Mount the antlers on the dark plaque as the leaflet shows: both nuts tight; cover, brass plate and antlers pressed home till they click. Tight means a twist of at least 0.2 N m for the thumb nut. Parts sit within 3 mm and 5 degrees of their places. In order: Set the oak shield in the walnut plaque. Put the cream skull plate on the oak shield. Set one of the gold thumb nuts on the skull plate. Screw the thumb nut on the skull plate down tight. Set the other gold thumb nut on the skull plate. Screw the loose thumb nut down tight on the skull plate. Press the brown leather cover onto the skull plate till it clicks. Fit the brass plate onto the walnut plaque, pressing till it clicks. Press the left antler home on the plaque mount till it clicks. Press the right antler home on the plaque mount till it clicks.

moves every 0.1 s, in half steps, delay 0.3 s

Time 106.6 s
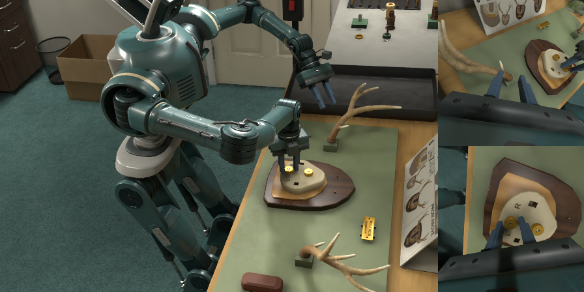C537 R527762562499600500597501524033e493685500 L565738612532571438411500454033e508691710

R500500500502378501500
R500500500502378501500
R500500500502378501500
R500500500502376501500
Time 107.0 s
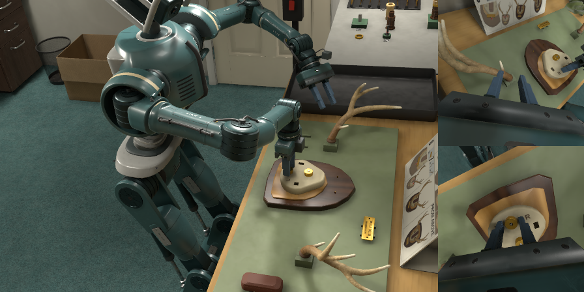C537 R527762562498600500532501595033e494683500 L565738612532571438411500454033e508691710

R500500500503386500500
R500500500501428498500e502488501
R500500500500472500500
hold
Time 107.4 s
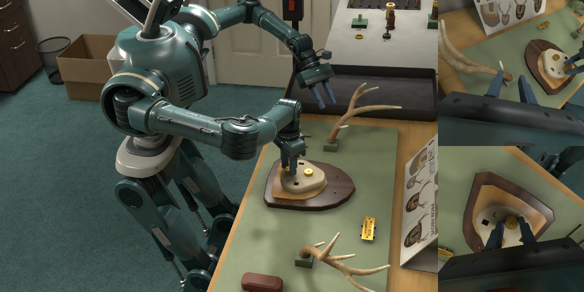C537 R527762562498600500446499584033e494682500 L565738612532571438411500454033e508691710

hold
R500500500498550499467
R500500500498600499500
R500500500500620500500
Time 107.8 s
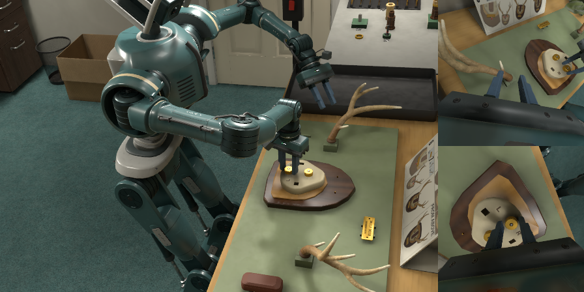C537 R527762562498600500422499563033e494681501 L565738612532571438411500454033e508691710

R501500498500622500500
R501500498497624500500
R501500498497624500500
R501500498498622499500
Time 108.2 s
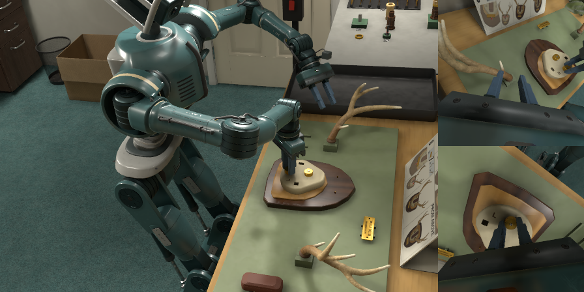C537 R527762562498600500468499595023e494682500 L565738612532571438411500454033e508691710

R501500498498622499500
R501500498497622500500
R501500498497622500500
R501500498497624500500e502500504
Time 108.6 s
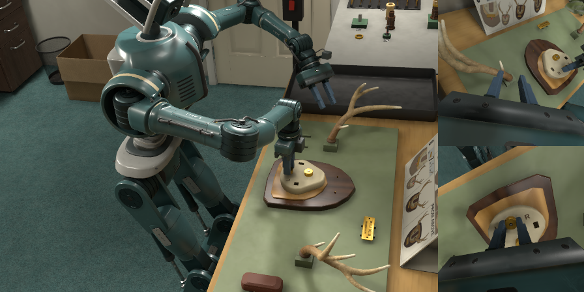C537 R527762562498600501554501584023e493683500 L565738612532571438411500454033e508691710

R501500498497624500500
R501500498497622500500
R501500498497622500500
R501500498497624500500
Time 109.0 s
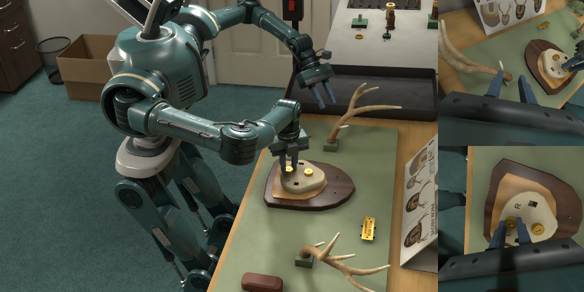C537 R527762562499600501599501510023e493685499 L565738612532571438411500454033e508691710

R501500498497624500500
R501500498497622500500
R501500498497622500500e502502504
R501500498497624500500
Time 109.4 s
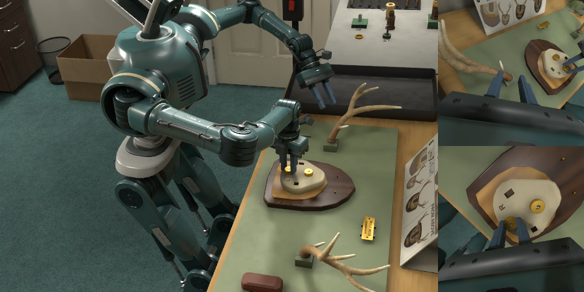C537 R527762562499600501570501429023e493686499 L565738612532571438411500454033e508691710

R501500498497624500500
R501500498497622500500
R501500498497622500500
R501500498496622502500
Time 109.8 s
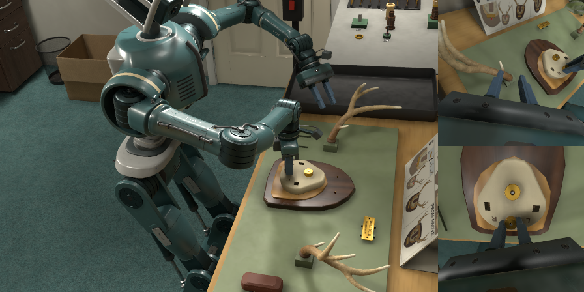C537 R527762562498600501488500401023e492688499 L565738612532571438411500454033e508691710

R501500498496622502500
R501500498497624500500e500506503
R501500498497616500500
R501500498497574500500
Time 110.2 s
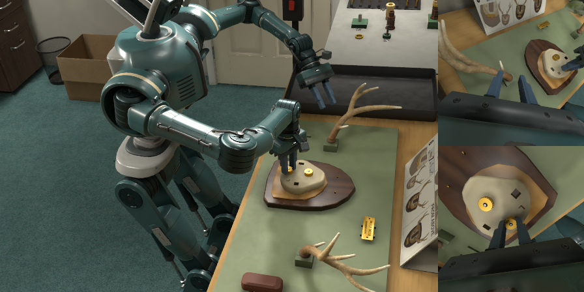C537 R527762562499600501415499447023e492691498 L565738612532571438411500454033e508691710

hold
R501500498499504502500
hold
hold
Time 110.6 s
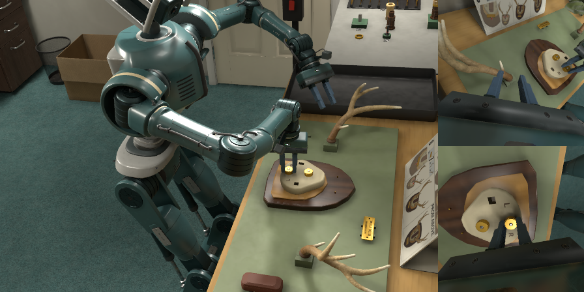C537 R527762562499600500402499520023e491692498 L565738612532571438411500454033e508691710

R501500498499450502510
R501500498499400502500
R500500500502378501500
R499500502502376501500
